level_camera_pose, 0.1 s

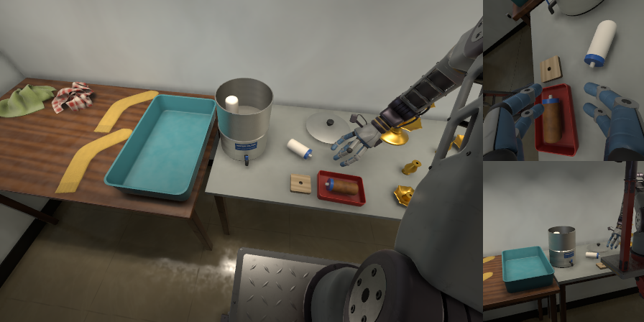R 373 612 453, -60 78 -19, 27 42 86, 64, tips 18 -40 147, 18 40 146, -18 41 147, -18 -41 147. Base. Camera 729, 0 82 57, 100 0 0
R593653363440578481527542586064t500500500i500500500m500500500r500500500 B500500500

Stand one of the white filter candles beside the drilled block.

R583654374464590475544540581064r500499500
